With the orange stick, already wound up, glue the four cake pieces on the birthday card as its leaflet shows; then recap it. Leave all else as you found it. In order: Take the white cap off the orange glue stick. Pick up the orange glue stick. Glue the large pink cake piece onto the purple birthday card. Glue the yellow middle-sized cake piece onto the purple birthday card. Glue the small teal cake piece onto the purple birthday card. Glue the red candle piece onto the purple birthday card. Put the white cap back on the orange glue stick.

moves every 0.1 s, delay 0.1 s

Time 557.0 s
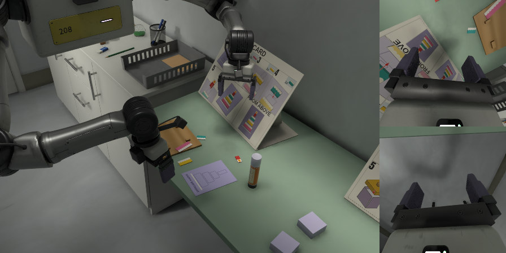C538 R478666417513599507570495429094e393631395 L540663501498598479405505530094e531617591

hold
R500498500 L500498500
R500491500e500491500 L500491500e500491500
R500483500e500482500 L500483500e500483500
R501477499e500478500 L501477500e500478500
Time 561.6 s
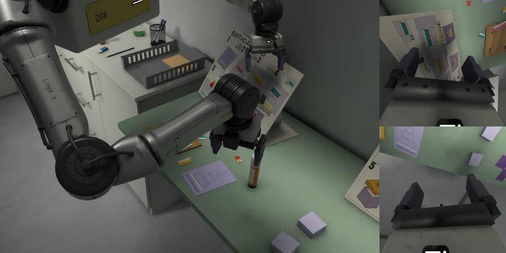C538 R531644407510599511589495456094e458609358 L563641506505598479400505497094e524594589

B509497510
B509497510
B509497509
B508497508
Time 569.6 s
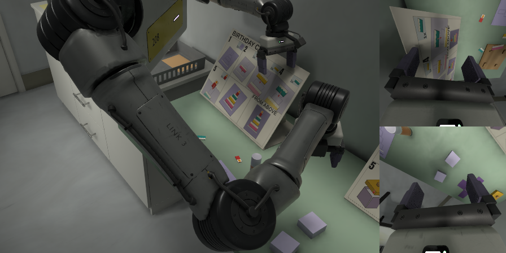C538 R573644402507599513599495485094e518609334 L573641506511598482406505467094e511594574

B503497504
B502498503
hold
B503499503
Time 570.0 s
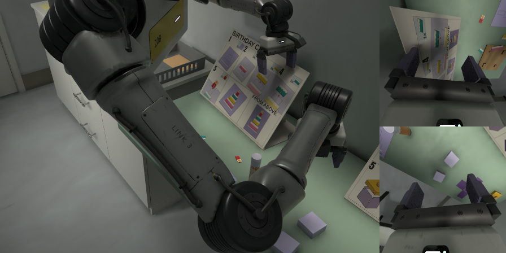C538 R574644402507599513599495486094e519609333 L573641506512598482406505466094e510594573

B510493513
B522483529
B533475543
B539469552
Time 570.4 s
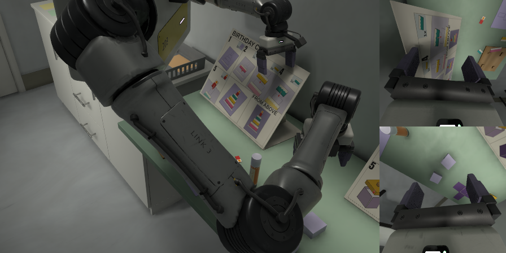C538 R580644403506599514600495492094e527609331 L572641506512598483408505460094e507594570

B539466555
B534468551
B526473542
B516482528
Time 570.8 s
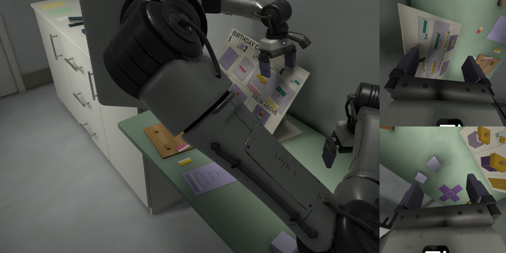C538 R598644402503599514599495509094e561609322 L573641503516598485417505445094e496594554

B506493511
hold
hold
hold
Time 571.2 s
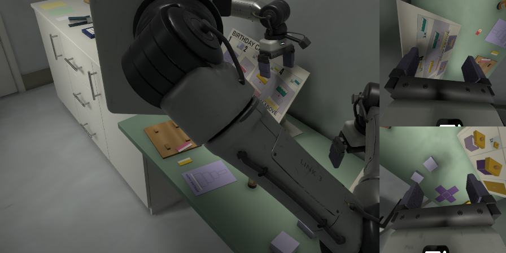C538 R599644403503599515599495511094e564609322 L572641503516598486418505443094e495594552

hold
hold
hold
R500498500 L500498500
R500492500e500492500 L500492500e500492500
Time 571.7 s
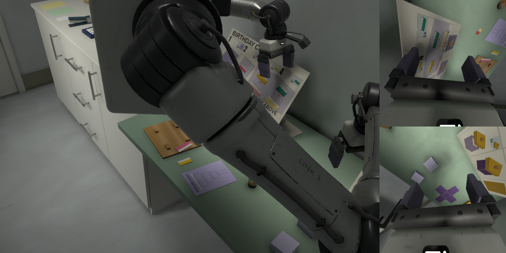C538 R599644403503599515599495511094e564609322 L572641503516598485418505443094e495594552

R500484500e500483500 L500484500e500484500
R501477500e500478500 L501477500e500478500
R500474500e501477500 L500474500e501476501
R500475500e501478500 L500475500e500477501
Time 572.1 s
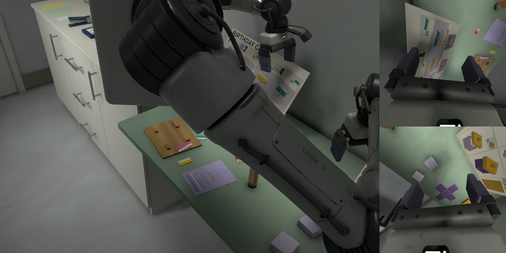C538 R599637403503599515599495511094e564603322 L572634503516598485418505443094e495588552

R500479500e500479500 L500479500e500479500
R500479500e500479500 L500479500e500479500
R500480500e500479500 L500480500e500480500
R500483500e499481500 L500484500e499481499
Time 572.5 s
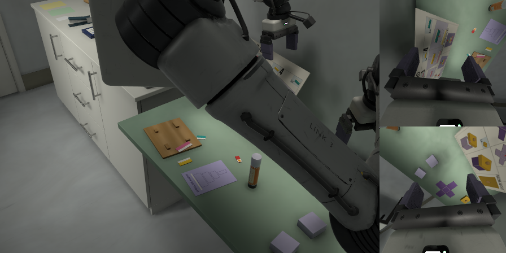C538 R599627403503599515599495511094e564593322 L572624503516598485418505443094e495578552

R500491500e498486500 L500491500e499487498
hold
hold
hold
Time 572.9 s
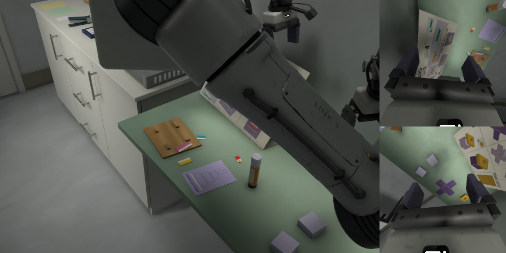C538 R599622403503599515599495511094e564587322 L572619503516598485418505443094e495573552

hold
hold
L500500499
L499502497498501500500
L498506493495502500500e499501499
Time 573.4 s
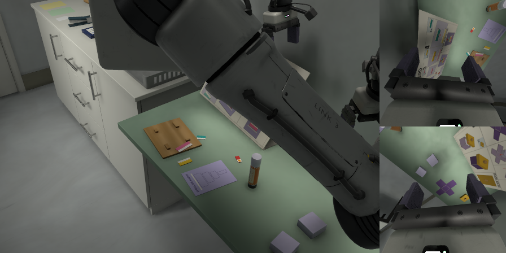C538 R599622403503599515599495511094e564587322 L572619503516598485418505443094e495573552

L496511487492502501500e499501500
L495514482490503501500e498502499
L494516477487503500500e497504497
L492519473483502500500e495505497
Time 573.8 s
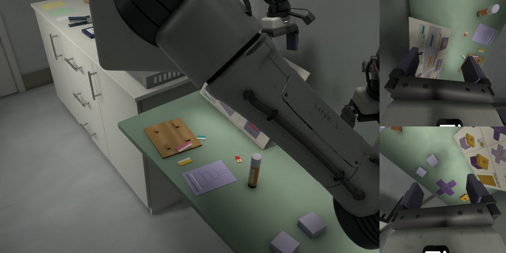C538 R599622403503599515599495511094e564587322 L571624498514596474416498446094e494574551

L490521471481501500500e494505497
L490522470480499500500e494506496
L489522469479497499500e494505496
L489522471479494498500e492505496
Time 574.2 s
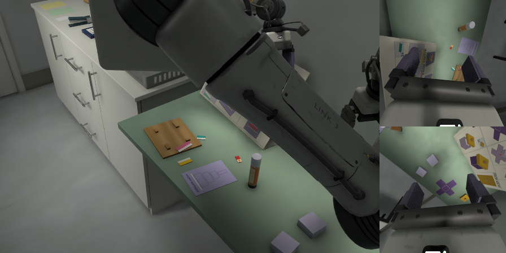C538 R599622403503599515599495511094e564587322 L567633485513585449415483450094e492576550

L489523474480491498500e491506495
L489525478482487498500e491507495
L489528484485484498500e491506495
L487531492489481499500e490506495
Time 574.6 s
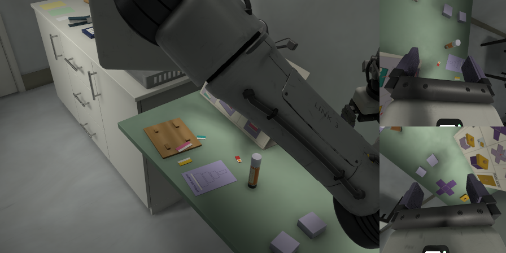C538 R599622403503599515599495511094e564587322 L562643474524566429421470446094e489579548

L485534498493479499500e490505495
L482537504497478500500e490505494
L478540511502478502500e490505494
R500500500 L472542516506479504500e491505495
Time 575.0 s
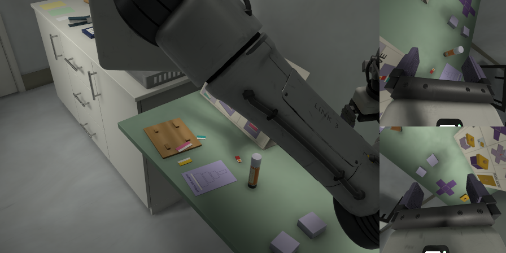C538 R599622403503599515599495511094e564587322 L556658472547557433440464428094e484582545

L467541519509481505500e492504496
L464539522512482506500e493503496
L461537524514484507500e494502496
L460533524515487507500e495502496
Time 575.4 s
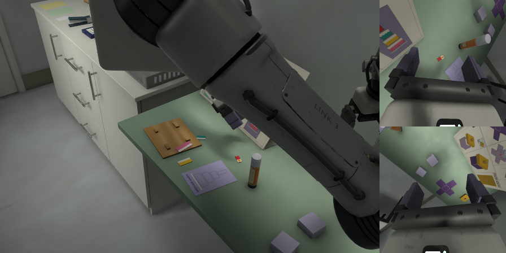C538 R599622403503599515599495511094e564587322 L540678482559570461471473408094e479584542

L461528523514490507500e495502497
L463522520513492507500e495502498
L467517517512494507500e496501498
L474512514510496506500e497501498
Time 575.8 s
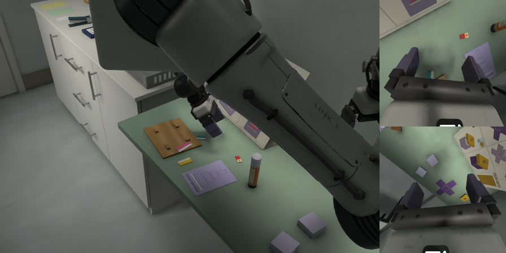C538 R599622403503599515599495511094e564587322 L524689490556581483485489402094e477585541

L481508510507497504500e498501499
L488505506504498503500
L495502503
hold
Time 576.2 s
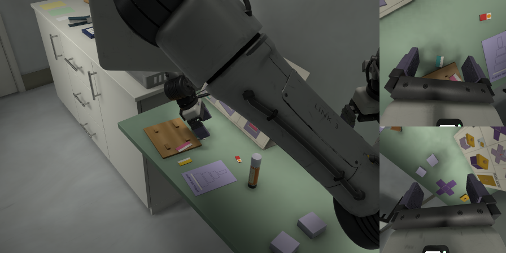C538 R599622403503599515599495511094e564587322 L515693495551586495490500400094e476585541

hold
hold
L500502500500500500460
L500504500500500500460
L500506499500500500460
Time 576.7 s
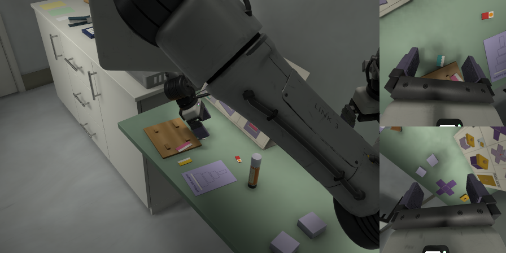C538 R599622403503599515599495511094e564587322 L515693495551586495491500400094e476586540

L500508499
L500507500500500500460
L501505500500500500460
L501502500500500500465
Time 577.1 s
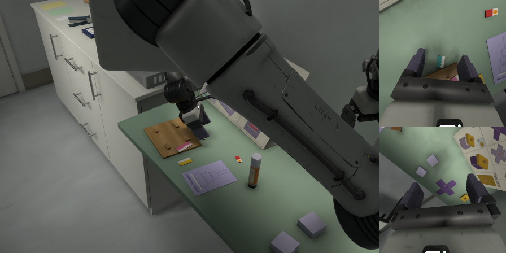C538 R599622403503599515599495511094e564587322 L515696495551586495490500400067e476588539

L500501500
hold
hold
hold
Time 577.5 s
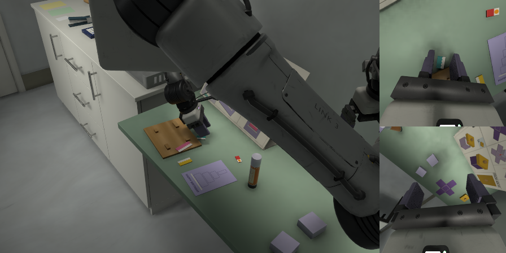C538 R599622403503599515599495511094e564587322 L515697495551586495490500400032e476588538

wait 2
L500503500
L500507500
L500510499
L500512499
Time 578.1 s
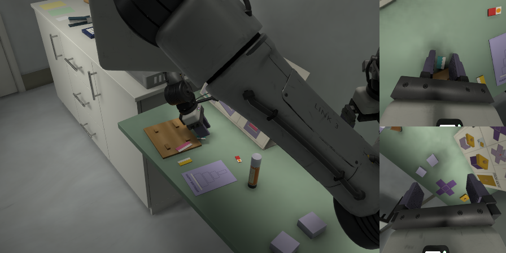C538 R599622403503599515599495511094e564587322 L515699495551586495491500400032e475590536

L501510500
L501507500501499500500
hold
L500501500500500500500
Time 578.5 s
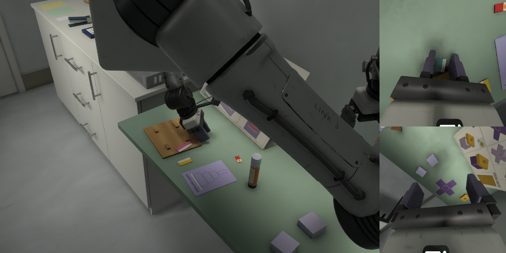C538 R599622403503599515599495511094e564587322 L516702495551586496491500400032e475592534

hold
hold
L500501500500500500483
hold
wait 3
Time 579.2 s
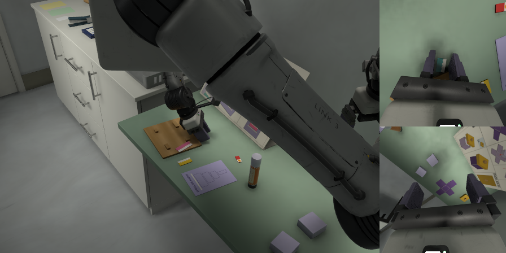C538 R599622403503599515599495511094e564587322 L516702495551586496491500400031e475592534

hold
hold
hold
L500498499500500500493
